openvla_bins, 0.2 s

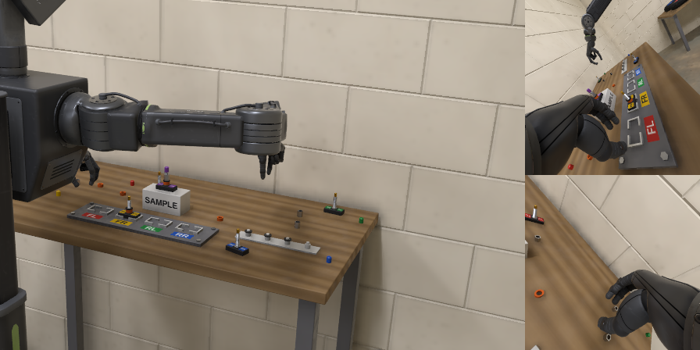R 6 -7 1783, -6 95 31, 19 -30 94, 29, tips 13 19 105, 20 60 106, 5 60 105, -8 34 55, -18 33 50. L -482 18 1819, 15 94 32, -99 16 -1, 27, tips 13 -19 104, 20 -59 106, 5 -59 105, -8 -34 56, -18 -33 50. Base. Camera 1567, 5 -95 -31

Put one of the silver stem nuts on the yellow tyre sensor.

162 130 130 128 140 131 91 128 128 128 128 128 128 128 128 128 128 128 128 128 128 128 128 128 128 128 128 128 88 128 128 128 128 128 128 128 128 128 128 128 128 128 128 128 128 128 128
